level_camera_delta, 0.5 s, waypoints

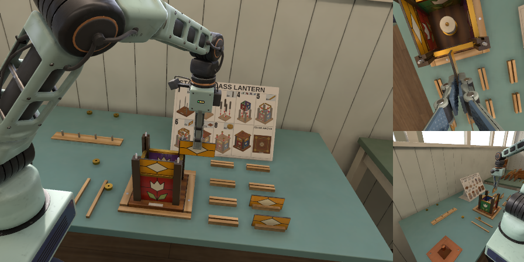R 39 440 674, 1 100 0, 7 0 100, 3. Base. Camera 657, 4 51 86, 100 -8 0

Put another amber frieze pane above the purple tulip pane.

R400458532500499501497 B500500500
